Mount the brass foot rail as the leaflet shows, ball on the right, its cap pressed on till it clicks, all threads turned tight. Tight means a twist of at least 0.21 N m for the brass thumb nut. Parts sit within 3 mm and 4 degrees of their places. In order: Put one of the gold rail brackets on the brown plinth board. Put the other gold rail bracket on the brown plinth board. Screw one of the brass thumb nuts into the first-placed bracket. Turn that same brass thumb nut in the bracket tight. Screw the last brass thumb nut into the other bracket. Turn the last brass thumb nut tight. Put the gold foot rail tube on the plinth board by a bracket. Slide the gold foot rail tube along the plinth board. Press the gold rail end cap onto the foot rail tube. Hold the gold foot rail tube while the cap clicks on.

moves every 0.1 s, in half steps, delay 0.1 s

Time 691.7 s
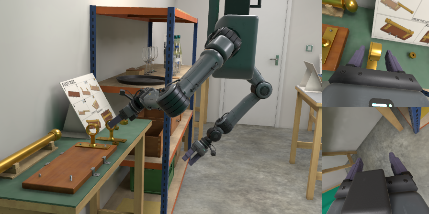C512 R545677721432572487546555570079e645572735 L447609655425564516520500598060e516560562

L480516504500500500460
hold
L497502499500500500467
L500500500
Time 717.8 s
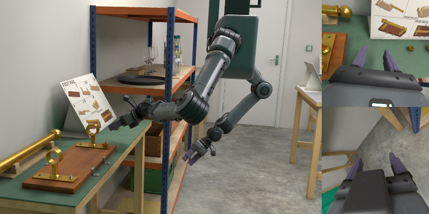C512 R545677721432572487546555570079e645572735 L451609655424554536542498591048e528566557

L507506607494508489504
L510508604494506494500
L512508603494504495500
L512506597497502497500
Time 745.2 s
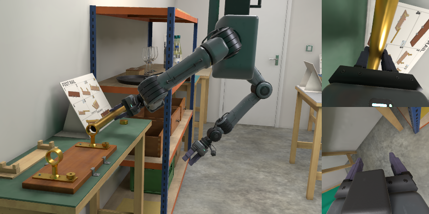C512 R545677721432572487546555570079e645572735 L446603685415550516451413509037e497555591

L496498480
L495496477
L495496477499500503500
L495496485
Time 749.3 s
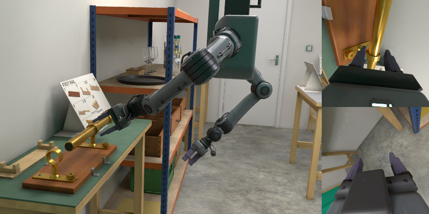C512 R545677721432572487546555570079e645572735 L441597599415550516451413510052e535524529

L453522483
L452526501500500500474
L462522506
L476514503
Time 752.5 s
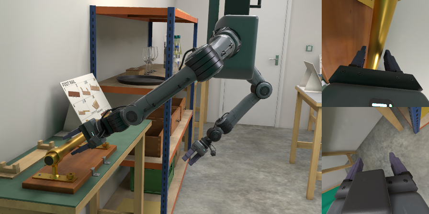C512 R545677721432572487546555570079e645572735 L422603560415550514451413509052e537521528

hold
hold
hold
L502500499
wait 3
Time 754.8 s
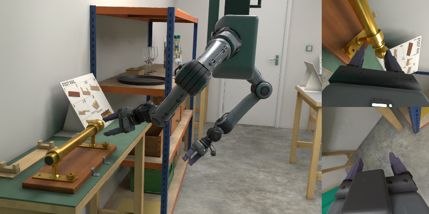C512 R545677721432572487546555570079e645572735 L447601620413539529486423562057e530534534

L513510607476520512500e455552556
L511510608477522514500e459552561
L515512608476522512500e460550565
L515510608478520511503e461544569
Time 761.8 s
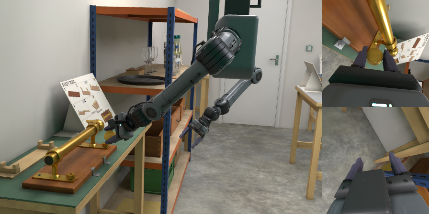C512 R542647718435569469426452548079e641557774 L452603591434554551482422559046e544515524

R494488494520472510500 L488500390516488484500
R492488494520472510500 L487500393514488485500
R491488492521472512500 L487500393514488485500
R493490490521472512500 L487500393514488485500
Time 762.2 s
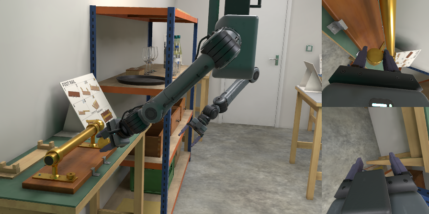C512 R541644716436569466424439522079e638556778 L450603567435556552468418547046e548510523

R493490490521472512500 L487500391514488485500
R491490490523472512500 L487500393514488485500
R488490489522472510500 L488502395514488485500
R488490487520472510500 L487502393514486485500
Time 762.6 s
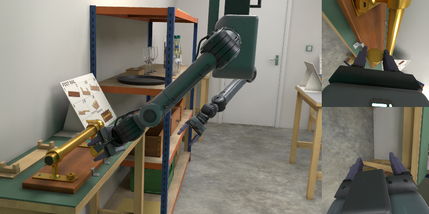C512 R539642713437569463429430492079e633556782 L447603540437557553453418533046e547511523

R489490485521472512500 L487502393514486485500
R487490485521474512500 L488502395514488485500
R486490483521474512500 L488500401514490485500
R484490482521472512500 L487500412511490488500
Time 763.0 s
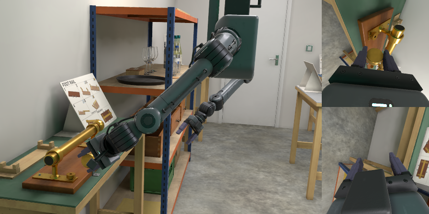C512 R537640711439569461438428470079e631557783 L445604519439558554443421520046e543517525

R483490478521472512500 L490500434508492491500
R482488476523472512500 L495502458505494494500
R481486474523472512500 L497500478501496497500
R481488473521474512500 L498500492
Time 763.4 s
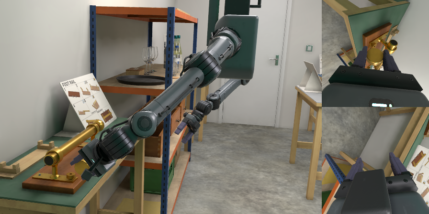C512 R532637705441570460457430443079e626561782 L444604507439558554437423512046e536526529

R478486469521474512500
R476484464521472512500
R475482460521472512500 L500500500502500499500
R473480456520472510500
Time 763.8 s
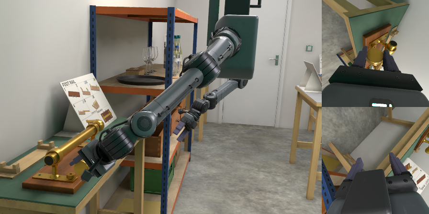C512 R527634697442570459477437425079e621567779 L444604507439558554437423512046e535527529

R472478452520472510500
R469476449520472510500
R467472443520472510500
R466470439519470513500
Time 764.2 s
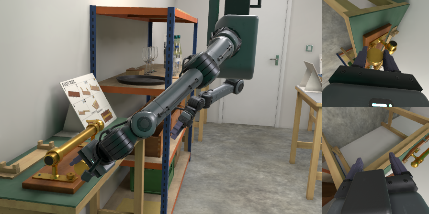C512 R522629687445572458497448415079e615573775 L444604507440558554437423512046e535527530

R464468438519470513500
R462466439519472513500
R459464437517472514500
R459464435515470514500e436530457
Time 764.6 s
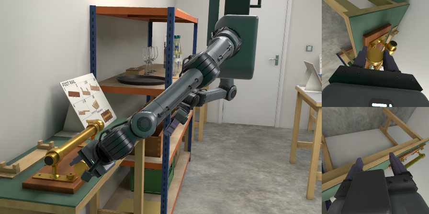C512 R513621672447573456524463410079e600583765 L444604507440558554437423512046e535527530

R455462439516470516500e434526456
R452462440516472518500e430522457
R450464442514472519500
R446464444514472519500
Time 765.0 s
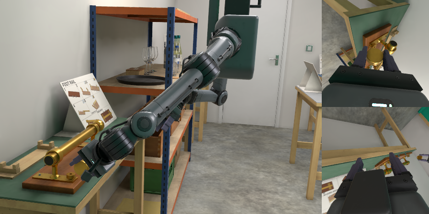C512 R504614659448571453545477414079e589587757 L444604507440558554437423512046e535527530

R443464445514472519500
R439466446512472519500e426502452
R436466449512472519500e430496451
R436468449512470517500
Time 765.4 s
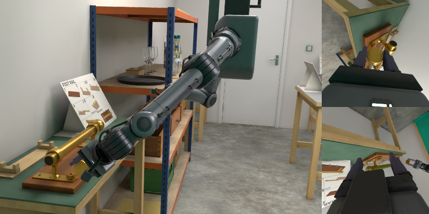C512 R491606647448569449565493424079e572589747 L443604507439558554437423512046e535527530

R432468452509468514500
R433470454506466513500
R443474459502464508500
R453478464498464501500
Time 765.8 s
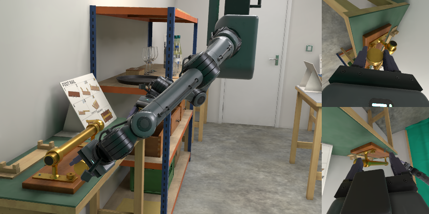C512 R475599635456566439584506446079e551583734 L444604507439558554437423512046e535527530

R470482472492466494500
R485484478491470492500e454474475
R494490489494482494500 L502500499
hold
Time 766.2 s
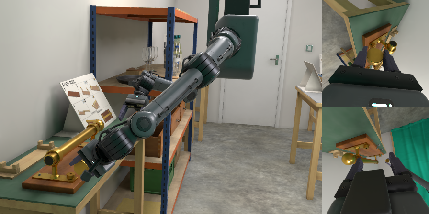C512 R471595630473564428594500465079e540578728 L443604507440558554437423512046e535527530

hold
hold
B501499500
B509499500
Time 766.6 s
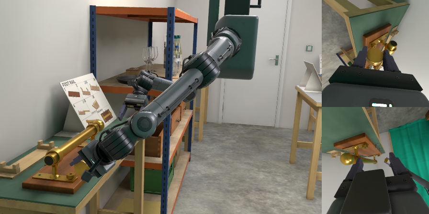C512 R471595630473564428594500465079e540577728 L444604506440558554437423512046e535527530

B524500500
B539501501
R488496502501500502500 B548501501
R494498500 B550501501
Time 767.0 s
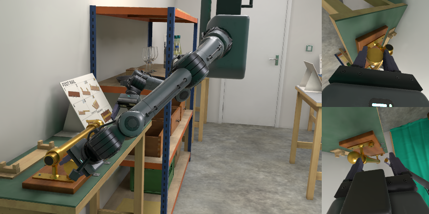C512 R459595633473564428594500465079e531578730 L432604508439558554437423511046e526527531

B544501500
B532500500
B516500500
hold
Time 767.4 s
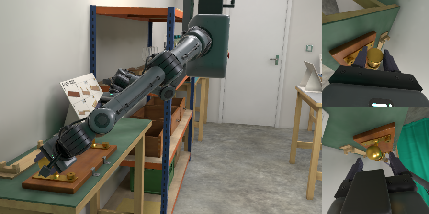C512 R440595636473564428594500465079e511577734 L414603512439558554437423511046e506527535

hold
hold
hold
hold
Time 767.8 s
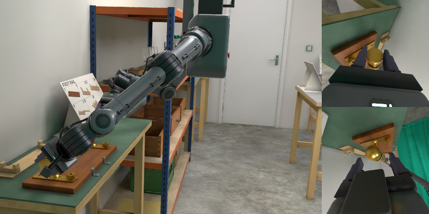C512 R442595635473564428594500465079e512578734 L415604511439558554437423511046e507527534

hold
R490512488
R480526475
R476532464
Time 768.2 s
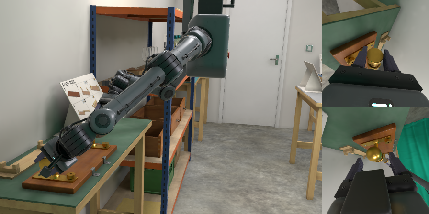C512 R441597634473564428594500465079e511577733 L415604511439558554437423511046e507527535

R478534463500502500463
R486528469
R491520480
R497510490
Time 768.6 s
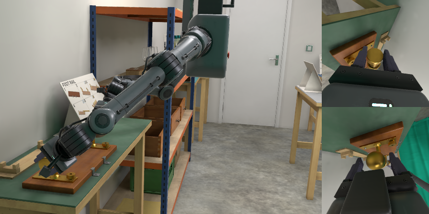C512 R437604626473565429593500465076e509575728 L415604511439558554437423512046e507527535

hold
hold
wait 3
L495500512
L491500524500502500500
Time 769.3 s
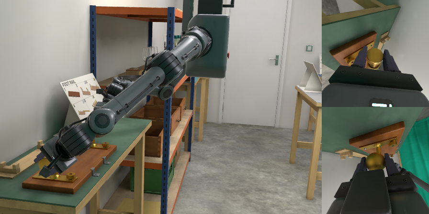C512 R436605625473564428593500464053e509575727 L415604511439558554437423511046e507526534

L493500525
L500500519
L505500515
R500500500 L505500517
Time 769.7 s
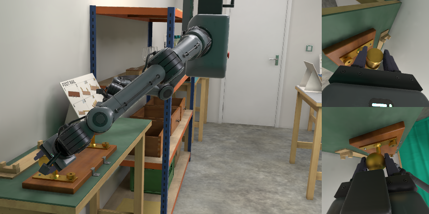C512 R436605625473564428593500464053e509575727 L414604516440558555437423512046e509524533

R499500498 L504500518
R499500496 L502500514
R500500494 L503500516
R499500490 L502500518
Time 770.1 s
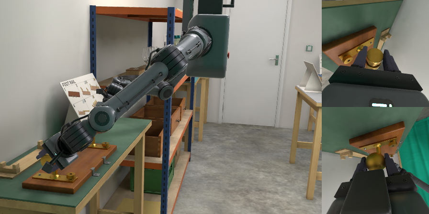C512 R436605626473564428593500464053e509575727 L415604518439559554437423512046e510522532

L502502518
L501502516
R500500494 L499502511
R499500498 L497502503
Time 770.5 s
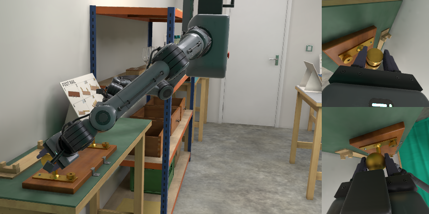C512 R436605626473565429594500465053e508575727 L415603518439559553437423512046e511521532

R501500502 L497502497
R501500504 L498500492
L497500490
hold
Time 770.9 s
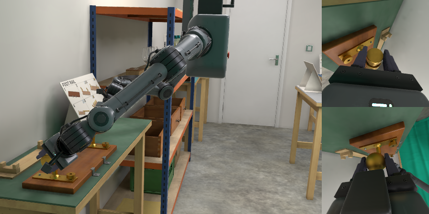C512 R436605626473564429593500464053e509575727 L414604519441558556437423512046e509523533

hold
R501500502 L498500492
R499500498500498500525 L498500494498498501524
R499500496 L499500496
L499500496498498501500
hold
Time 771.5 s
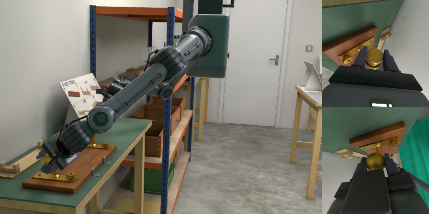C512 R436605625473564428593500464059e508575727 L414604518440558555437423512046e509523533

R500498500500500500500
Re505502494
R501498502 L502498499
R506488513 L512490490
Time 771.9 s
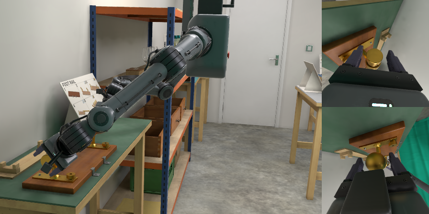C512 R436605625473564429594500465078e509575727 L414604518440558555437423512070e509523533

R510474526 L522478478
R517456533 L533466466
R522440531 L541458456
R519432519e493496504 L545452444
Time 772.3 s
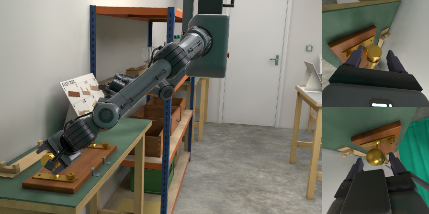C512 R439597631473564428593500464078e509576731 L420598512440558555437423512070e514518530

R516432503e486490490 L544450440
R513444496e484488488 L540452441
R509460495 L532458450
R504480499 L526470464
